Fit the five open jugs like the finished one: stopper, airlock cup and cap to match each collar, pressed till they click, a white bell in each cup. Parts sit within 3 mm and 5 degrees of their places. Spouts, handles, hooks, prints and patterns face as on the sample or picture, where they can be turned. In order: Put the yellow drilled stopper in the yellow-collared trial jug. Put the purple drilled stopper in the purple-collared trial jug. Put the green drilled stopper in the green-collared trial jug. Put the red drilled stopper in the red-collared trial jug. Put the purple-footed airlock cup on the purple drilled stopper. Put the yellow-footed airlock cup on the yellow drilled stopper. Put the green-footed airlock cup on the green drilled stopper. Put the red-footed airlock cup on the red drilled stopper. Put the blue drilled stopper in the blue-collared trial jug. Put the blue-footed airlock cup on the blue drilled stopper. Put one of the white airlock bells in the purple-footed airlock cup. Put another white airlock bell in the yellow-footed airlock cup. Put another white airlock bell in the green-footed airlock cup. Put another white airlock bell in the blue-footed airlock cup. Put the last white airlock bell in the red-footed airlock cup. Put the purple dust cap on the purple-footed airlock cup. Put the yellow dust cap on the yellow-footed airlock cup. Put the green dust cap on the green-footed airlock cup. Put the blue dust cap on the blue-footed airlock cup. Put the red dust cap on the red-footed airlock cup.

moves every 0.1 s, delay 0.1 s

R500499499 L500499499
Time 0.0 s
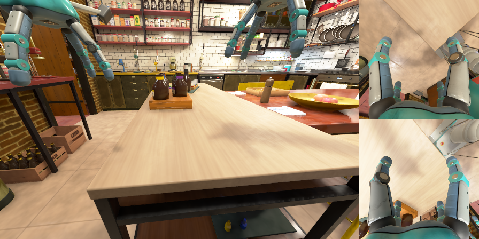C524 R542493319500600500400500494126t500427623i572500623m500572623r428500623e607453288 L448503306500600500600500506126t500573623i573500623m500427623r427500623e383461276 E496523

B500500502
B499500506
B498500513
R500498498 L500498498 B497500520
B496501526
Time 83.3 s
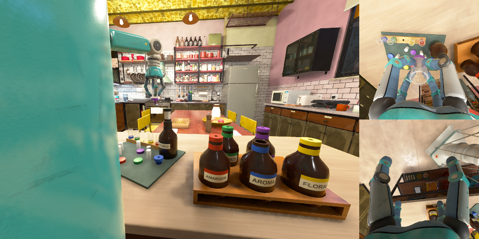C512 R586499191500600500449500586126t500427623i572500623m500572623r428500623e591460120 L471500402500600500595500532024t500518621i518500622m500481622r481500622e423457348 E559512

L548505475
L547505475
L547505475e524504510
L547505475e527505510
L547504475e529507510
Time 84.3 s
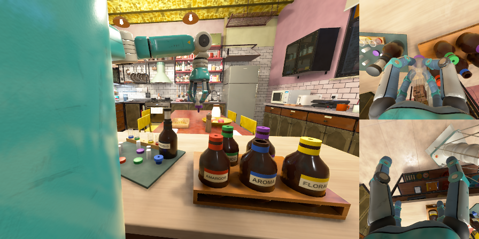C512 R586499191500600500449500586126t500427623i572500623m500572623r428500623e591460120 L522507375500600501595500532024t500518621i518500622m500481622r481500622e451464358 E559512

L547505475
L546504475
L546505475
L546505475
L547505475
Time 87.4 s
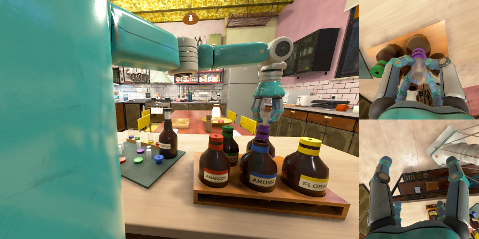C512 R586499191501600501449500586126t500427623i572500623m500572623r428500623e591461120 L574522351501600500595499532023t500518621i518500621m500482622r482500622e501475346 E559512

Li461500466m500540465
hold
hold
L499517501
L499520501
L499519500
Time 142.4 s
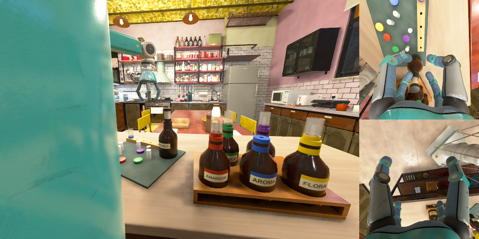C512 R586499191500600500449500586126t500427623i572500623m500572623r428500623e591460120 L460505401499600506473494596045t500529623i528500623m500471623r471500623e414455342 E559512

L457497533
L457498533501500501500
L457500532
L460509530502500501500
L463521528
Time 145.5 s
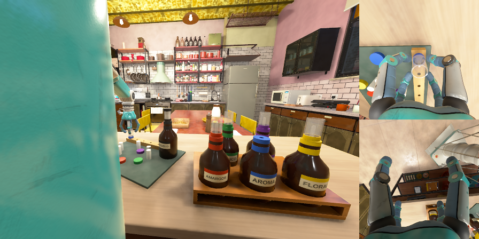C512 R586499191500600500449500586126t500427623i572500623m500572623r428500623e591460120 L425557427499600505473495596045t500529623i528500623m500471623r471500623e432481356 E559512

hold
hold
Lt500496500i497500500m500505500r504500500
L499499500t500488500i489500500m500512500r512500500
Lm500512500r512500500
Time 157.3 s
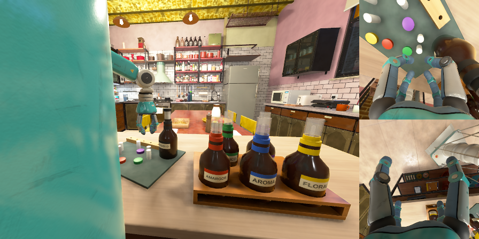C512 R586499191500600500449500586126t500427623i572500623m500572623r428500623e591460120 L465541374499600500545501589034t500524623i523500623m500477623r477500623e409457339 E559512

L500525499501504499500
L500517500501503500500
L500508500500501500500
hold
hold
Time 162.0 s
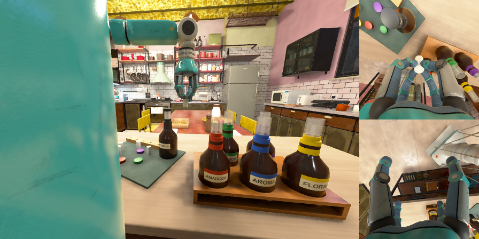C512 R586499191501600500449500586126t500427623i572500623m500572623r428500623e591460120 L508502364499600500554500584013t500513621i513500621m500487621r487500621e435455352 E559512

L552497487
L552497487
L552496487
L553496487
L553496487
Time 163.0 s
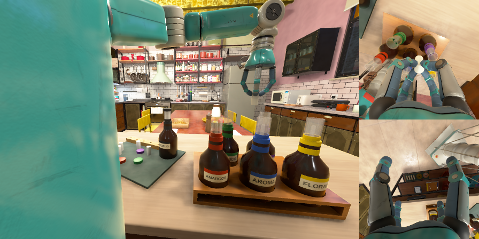C512 R586499191501600500449500586126t500427623i572500623m500572623r428500623e591460120 L565499350499600500554500584013t500513621i513500621m500487621r487500621e491455347 E559512

L522504495
L511507498
L504505499
hold
hold
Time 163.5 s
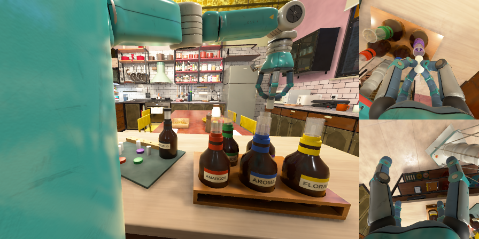C512 R586499191500600500449500586126t500427623i572500623m500572623r428500623e591460120 L574502348500600500554500584013t500513621i513500621m500487621r487500621e503458340 E559512

hold
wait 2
L498502504
L497505507
L497511507
L498515505
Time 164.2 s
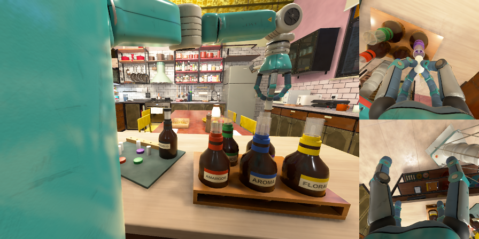C512 R586499191500600500449500586126t500427623i572500623m500572623r428500623e591460120 L574503349500600500554500584013t500513621i513500621m500487621r487500621e502459341 E559512

L498516502
L499514500
L499510500
L499506499
L499502499
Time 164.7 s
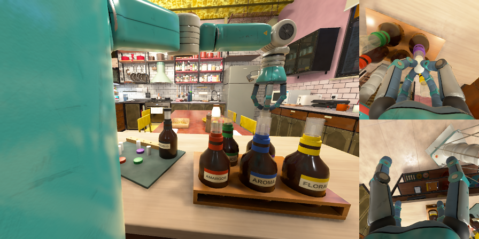C512 R586499191500600500449500586126t500427623i572500623m500572623r428500623e591460120 L573511351500600500554500584013t500513621i513500621m500487621r487500621e502462343 E559512

Lt500477484i469499475m500532475r532499475
Lt500492496i488500494m500513494r513500494
Lt500501500i501500500m500499500r499500500
Lt500502500i502500500m500498500r498500500
Lt500503499i502500499m500497499r497500499
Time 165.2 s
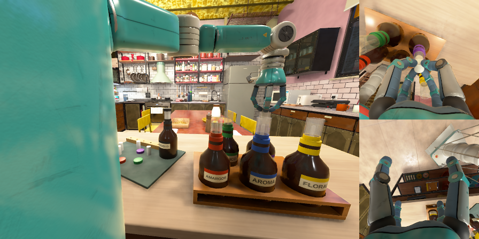C512 R586499191500600500449500586126t500427623i572500623m500572623r428500623e591460120 L573512351500600500554500584015t500514622i514500622m500486622r486500622e501463343 E559512

Lt500503499i503500499m500497499r497500499
Lt500507500i506500500m500494500r494500500
Lt500506501i506500501m500494501r494500501
Li505500502
Lt500502501m500497501r497500501
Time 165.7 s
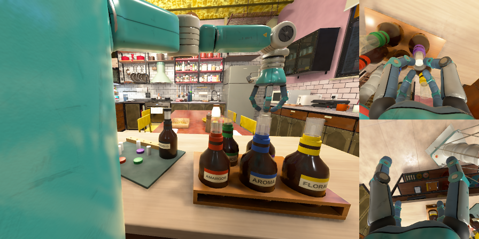C512 R586499191500600500449500586126t500427623i572500623m500572623r428500623e591460120 L573512351500600500554500584028t500521622i520500621m500480622r480500622e501463343 E559512

Lt500501501i502500501
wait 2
L493493501t500501500i501500500m500499500r499500500
L486488504500501500500
L473487508500502500500e474489513
L462490510500502500500
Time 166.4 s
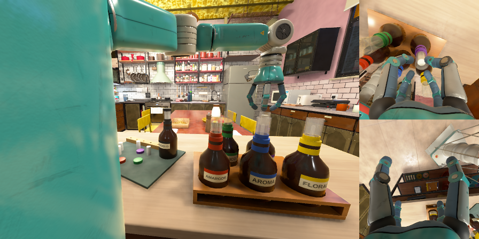C512 R586499191500600500449500586126t500427623i572500623m500572623r428500623e591460120 L571510351500600500554500584034t500524623i523500623m500477623r477500623e499461345 E559512

L453493513500502500500
L448495515500503500500
L446495515499503500500t500495498i492500497m500507497r508500497
L446495514499502500500t500499500i499500500m500501500r501500500
L445495515500502500500t500493497i490500496m500510496r510500496
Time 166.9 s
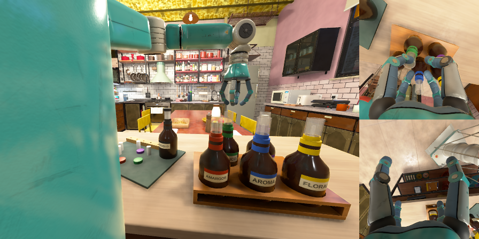C512 R586499191500600500449500586126t500427623i572500623m500572623r428500623e591460120 L546507359500600500558500581033t500523623i523500623m500477622r477500622e474457354 E559512

L445495515500503501500t500502502i503500502m500497502r497500502
L446495515t500502501
L447495515500502500500i506500502
L446495515500503500500r497500501
L445495516
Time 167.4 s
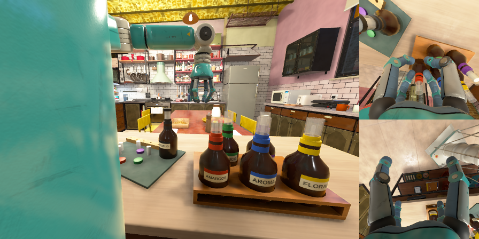C512 R586499191500600500449500586126t500427623i572500623m500572623r428500623e591460120 L517505367500600500561499579032t500523623i522500623m500478623r478500623e446456355 E559512

L446495516500502500500
L446496515500503500500
L446496515500503501500
L445497516500502501500
L446503515500502500500
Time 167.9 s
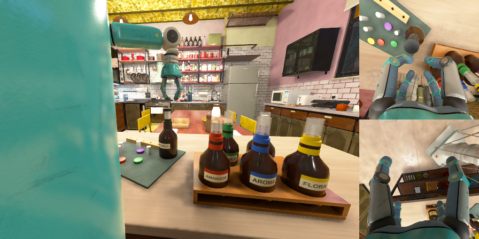C512 R586499191500600500449500586126t500427623i572500623m500572623r428500623e591460120 L488504376500600500565499576033t500523623i523500623m500477623r477500623e422456347 E559512

L449511514500502500500
L458526512500502501500e479503485
L470540509500503501500e487504491
L484549505500503500500e495503497
L492553501500502500500
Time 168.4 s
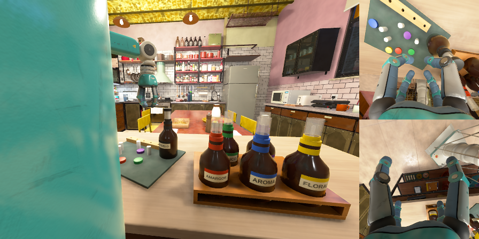C512 R586499191500600500449500586126t500427623i572500623m500572623r428500623e591460120 L465514383500600500569500573033t500523623i523500623m500477623r477500623e409456338 E559512

L498555499500502500500
L499553499500503500500
L500546500
L500537500501501500500
L499527499501501500500
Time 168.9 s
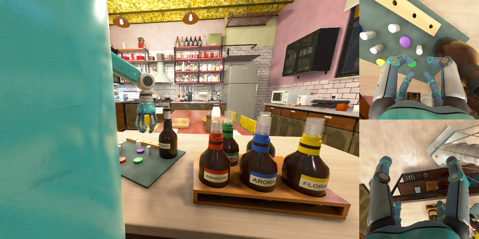C512 R586499191500600500449500586126t500427623i572500623m500572623r428500623e591460120 L463543383500600499572501570033t500523623i523500623m500477623r477500623e413457342 E559512

L499517499
L500508500
hold
hold
hold
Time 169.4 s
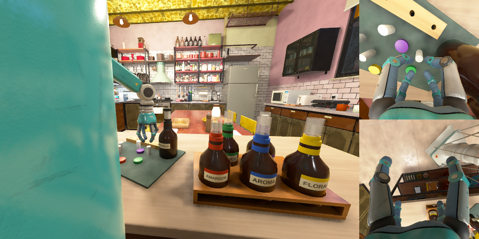C512 R586499191500600500449500586126t500427623i572500623m500572623r428500623e591460120 L463552383500600500572500569033t500523623i523500623m500477623r477500623e416459345 E559512

L499506500
L499514500
L499519499
L500519500
L500514500
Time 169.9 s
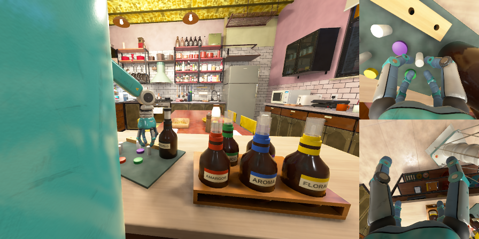C512 R586499191500600500449500586126t500427623i572500623m500572623r428500623e591460120 L463558383500600500572500569033t500523623i523500623m500477623r477500623e418460346 E559512

L499508499
L499503499
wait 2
Lt500496500i496500500m500505500r505500500
Lt500489500i489500500m500511500r511500500
Lt500492497i488500496m500512495r513500495
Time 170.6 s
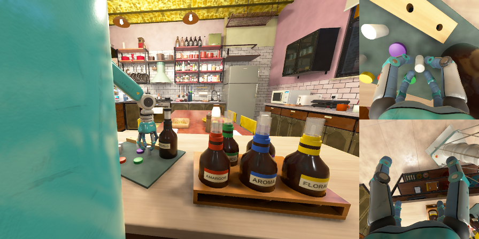C512 R586499191500600500449500586126t500427623i572500623m500572623r428500623e591460120 L463562383500600500572500569032t500523623i523500623m500477623r477500623e420462348 E559512

Lt500498500i498500500m500503500r503500500
Lt500499500i498500500m500502500r502500500
Lt500486494i481500490m500519490r519500490
Lt500474484i465500474m500535473r535500473
Lt500470476i460500462m500540461r541500460
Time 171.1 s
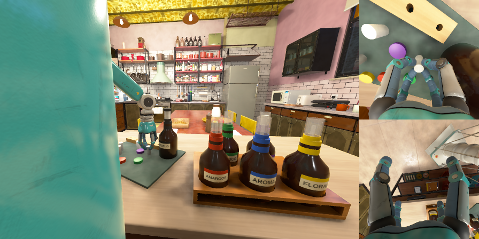C512 R586499191500600500449500586126t500427623i572500623m500572623r428500623e591460120 L463562383500600500572500569016t500515622i515500623m500486623r486500623e420462348 E559512

Lm500539462r539500461
Li462500464m500538463r539500463
hold
hold
L500492500
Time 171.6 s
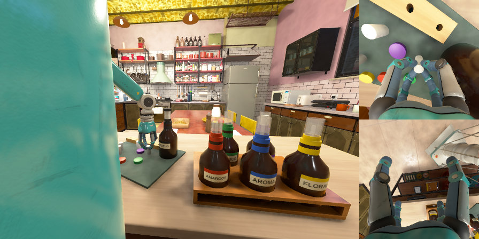C512 R586499191500600500449500586126t500427623i572500623m500572623r428500623e591460120 L463562383500600500572500569013t500513621i514500621m500487622r487500622e420462348 E559512

L500483500
L500473500
L500465500
L500455500
L500448500
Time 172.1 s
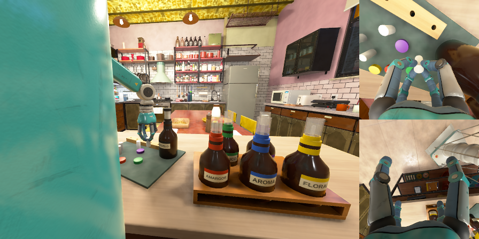C512 R586499191500600500449500586126t500427623i572500623m500572623r428500623e591460120 L463549383500600500572500569013t500513621i514500621m500487622r487500622e416459344 E559512

L500445499e483497486
L500444500
L500444500
L500445500499500500500
L503445499
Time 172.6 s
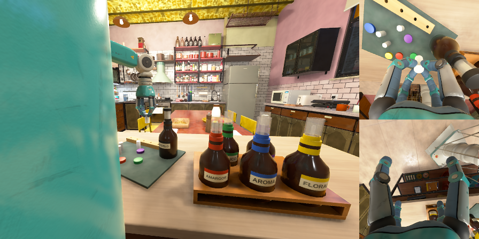C512 R586499191500600500449500586126t500427623i572500623m500572623r428500623e591460120 L463520383500600500572500569013t500513621i514500621m500487622r487500622e408456337 E559512

L507447497
L517452492
L528460486
L538474480
L545487476
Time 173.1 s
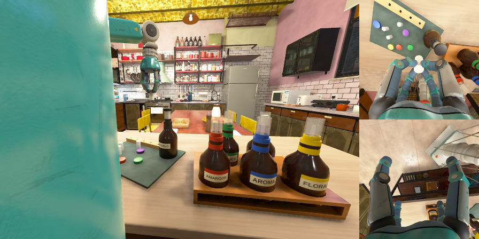C512 R586499191501600500449500586126t500427623i572500623m500572623r428500623e591460120 L472495379500600500572500569013t500513621i514500621m500487622r487500622e411455339 E559512

L547497475
L548502475
L548503475
L548503474e535497515
L548503474
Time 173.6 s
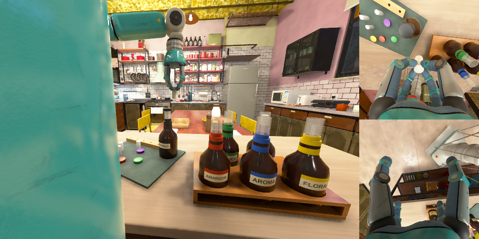C512 R586499191501600500449500586126t500427623i572500623m500572623r428500623e591460120 L497495365499600500572500569013t500513621i514500621m500487622r487500622e426455349 E559512

L548503474
L548504475
L548503475
L548503474
L547503474
